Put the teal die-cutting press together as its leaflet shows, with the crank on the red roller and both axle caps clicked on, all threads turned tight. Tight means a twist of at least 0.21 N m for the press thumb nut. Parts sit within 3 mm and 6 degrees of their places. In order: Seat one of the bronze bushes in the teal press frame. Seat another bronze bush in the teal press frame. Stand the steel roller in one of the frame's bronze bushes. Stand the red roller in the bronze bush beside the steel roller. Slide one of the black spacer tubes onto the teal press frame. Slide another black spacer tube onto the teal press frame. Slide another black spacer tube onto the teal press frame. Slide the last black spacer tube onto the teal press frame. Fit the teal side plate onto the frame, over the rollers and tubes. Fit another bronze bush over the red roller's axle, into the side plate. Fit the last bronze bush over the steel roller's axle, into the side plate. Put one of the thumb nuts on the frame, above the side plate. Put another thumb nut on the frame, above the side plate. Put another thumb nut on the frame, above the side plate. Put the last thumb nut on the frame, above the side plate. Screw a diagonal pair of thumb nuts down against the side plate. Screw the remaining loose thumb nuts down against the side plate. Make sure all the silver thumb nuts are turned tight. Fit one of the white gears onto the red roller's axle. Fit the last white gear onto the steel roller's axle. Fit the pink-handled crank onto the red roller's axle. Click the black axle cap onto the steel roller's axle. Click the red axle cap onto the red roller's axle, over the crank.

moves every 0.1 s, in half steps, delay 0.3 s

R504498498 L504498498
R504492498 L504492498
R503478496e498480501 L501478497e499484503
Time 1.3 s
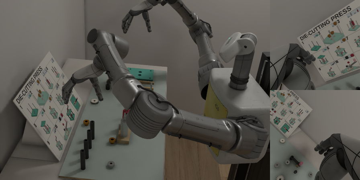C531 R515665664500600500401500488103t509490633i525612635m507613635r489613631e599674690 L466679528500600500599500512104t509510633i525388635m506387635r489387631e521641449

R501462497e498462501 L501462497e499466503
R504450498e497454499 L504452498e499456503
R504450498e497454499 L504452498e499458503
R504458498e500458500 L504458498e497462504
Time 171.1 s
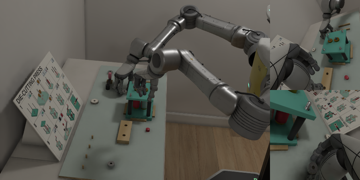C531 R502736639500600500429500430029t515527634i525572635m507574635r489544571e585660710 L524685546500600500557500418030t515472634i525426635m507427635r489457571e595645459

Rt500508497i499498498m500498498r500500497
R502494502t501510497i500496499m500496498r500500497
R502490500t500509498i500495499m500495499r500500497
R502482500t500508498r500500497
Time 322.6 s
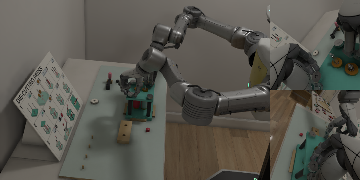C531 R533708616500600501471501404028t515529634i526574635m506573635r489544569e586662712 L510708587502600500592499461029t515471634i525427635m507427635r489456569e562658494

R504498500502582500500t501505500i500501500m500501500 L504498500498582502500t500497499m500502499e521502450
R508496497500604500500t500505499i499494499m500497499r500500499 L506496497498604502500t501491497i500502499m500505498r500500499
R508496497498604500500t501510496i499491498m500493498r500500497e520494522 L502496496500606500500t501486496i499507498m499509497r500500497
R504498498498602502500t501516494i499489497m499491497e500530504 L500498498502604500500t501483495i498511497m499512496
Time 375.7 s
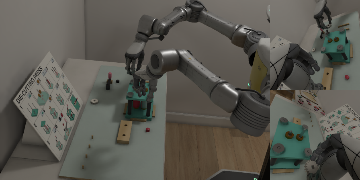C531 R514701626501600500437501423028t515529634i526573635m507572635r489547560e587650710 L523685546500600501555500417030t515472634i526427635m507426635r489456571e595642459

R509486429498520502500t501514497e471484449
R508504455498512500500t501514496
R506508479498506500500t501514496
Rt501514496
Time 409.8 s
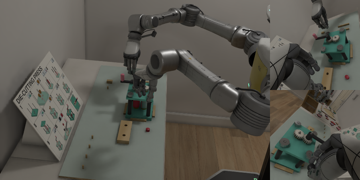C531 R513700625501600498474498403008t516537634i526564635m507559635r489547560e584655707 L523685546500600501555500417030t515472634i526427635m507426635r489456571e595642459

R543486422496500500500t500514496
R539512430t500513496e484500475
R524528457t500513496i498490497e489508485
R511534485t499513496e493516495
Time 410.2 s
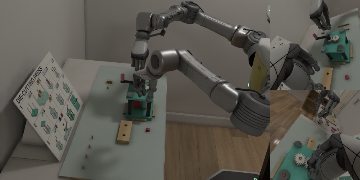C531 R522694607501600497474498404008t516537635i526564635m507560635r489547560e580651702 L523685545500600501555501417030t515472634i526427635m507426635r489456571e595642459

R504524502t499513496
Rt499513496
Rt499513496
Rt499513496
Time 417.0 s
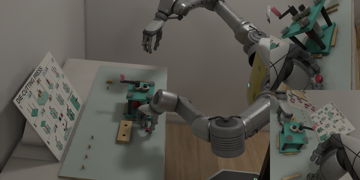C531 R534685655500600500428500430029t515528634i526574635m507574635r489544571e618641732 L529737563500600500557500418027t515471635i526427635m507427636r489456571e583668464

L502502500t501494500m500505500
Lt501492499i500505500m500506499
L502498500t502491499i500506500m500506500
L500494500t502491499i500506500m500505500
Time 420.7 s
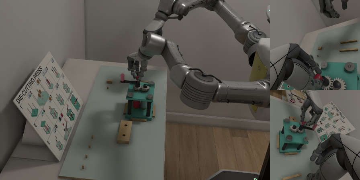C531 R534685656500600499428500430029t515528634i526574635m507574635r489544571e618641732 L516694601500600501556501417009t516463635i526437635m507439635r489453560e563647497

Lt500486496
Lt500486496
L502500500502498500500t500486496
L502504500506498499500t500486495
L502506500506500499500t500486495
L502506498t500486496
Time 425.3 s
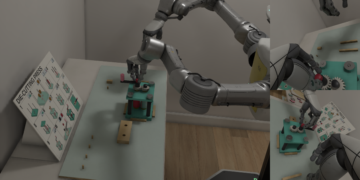C531 R534685656500600499428500430029t515528634i526574635m507574635r489544571e618641732 L516697602501600504556503417012t516465635i527436636m507438635r489453560e563650495

Lt499505500i499494500r500503506
Lt500502501i499497501m500495501r500503507
Lm500499501r500502507
Lt500499500i499501500
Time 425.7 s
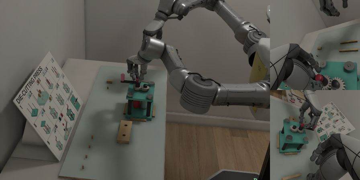C531 R534685656500600499428500430029t515528634i526574635m507574635r489544571e618641732 L516697601501600504556503417022t515469634i527430635m507431634r489455563e563650495

L504498498r500500503
L504496498
L502490496
L503474486
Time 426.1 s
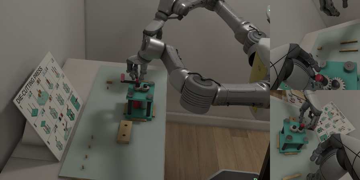C531 R534685656500600499428500430029t515528634i526574635m507574635r489544571e618641732 L516697601501600504556503417023t515469634i526430635m507430635r489457570e563650495

L505458469t500502500i500498500m500498500
L512460439498500500500t499504500i500496500m500496500e528476457
L515472408e542478436
L514480394498500500500
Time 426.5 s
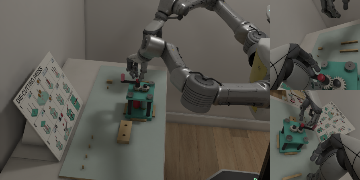C531 R534685656500600499428500430029t515528634i526574635m507574635r489544571e618641732 L516692599501600504557503418023t515469634i526430635m507430635r489456571e565648493

L514486392498500500500
L514490392
L514490392496500498500
L514488392
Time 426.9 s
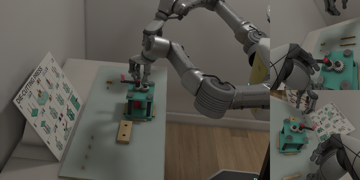C531 R534685655500600499428500430029t515528634i526574635m507574635r489544571e618641732 L519688578499600503557503418031t515473634i526426635m507426635r489456571e575645477

L516490394496500498500e561492446
L513490410e552490459
L509492431
L506496461
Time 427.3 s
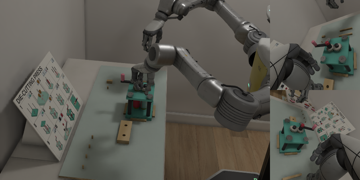C531 R534685655500600499428500430029t515528634i526574635m507574635r489544571e618641732 L522686555500600501557501418031t515473634i526426635m507426635r489456571e589644463

L503498486
hold
hold
hold
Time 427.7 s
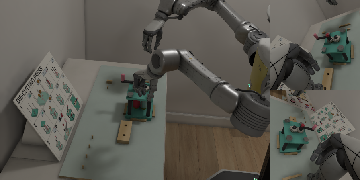C531 R534685655500600500428500430029t515528634i526574635m507574635r489544571e618641732 L523685546500600501557501418031t515473634i526426635m507426635r489456571e595643459

hold
L504498502
hold
hold
hold
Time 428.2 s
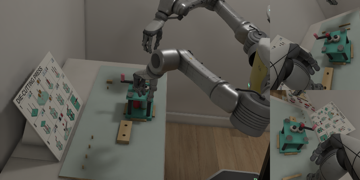C531 R534685655500600500428500430029t515528634i526574635m507574635r489544571e618641732 L523685546500600500557500418031t515473634i526426635m507426635r489456571e595643459

hold
hold
hold
hold
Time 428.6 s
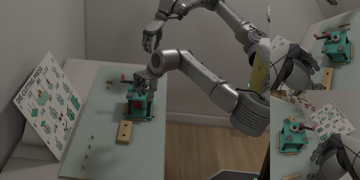C531 R534685655500600500428500430029t515528634i526574635m507574635r489544571e618641732 L523685546500600500557500418031t515473634i526426635m507426635r489456571e595643459

hold
hold
hold
hold
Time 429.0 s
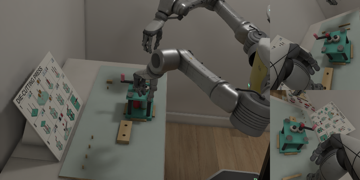C531 R534685655500600500428500430029t515528634i526574635m507574635r489544571e618641732 L523685546500600500557500418031t515473634i526426635m507426635r489456571e595643459

done
